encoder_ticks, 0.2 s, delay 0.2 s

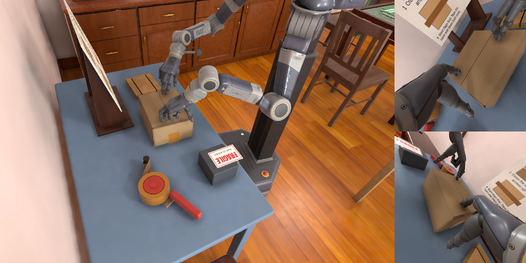R joints 50 36 -85 91 55 -44 -24, 498 -28 112, 16 22 -96, 58 77 27, 96, tips 15 -12 123, 24 106 124, 7 106 125, -10 40 66, -21 39 60. L joints 44 27 -48 95 28 -78 -12, 520 203 131, -4 2 -100, -93 37 4, 96, tips 16 13 123, 24 -106 124, 6 -106 125, -10 -40 66, -21 -39 59. Torso joints 628. Base. Camera 704 914 825, -25 -65 -72, -95 29 7
2618,2460,1077,3085,2671,1552,1778,96,15,-12,123,24,106,124,7,106,125,-10,40,66,-21,39,60,2543,2354,1502,3124,2364,1163,1916,96,16,13,123,24,-106,124,6,-106,125,-10,-40,66,-21,-39,59,628,0,0,2048

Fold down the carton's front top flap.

2643,2484,1072,3124,2685,1517,1796,96,16,-12,123,24,107,124,7,102,126,-10,40,66,-21,39,60,2527,2392,1513,3125,2387,1127,1935,96,16,12,123,24,-106,124,7,-107,126,-10,-40,66,-21,-39,59,628,0,0,2048
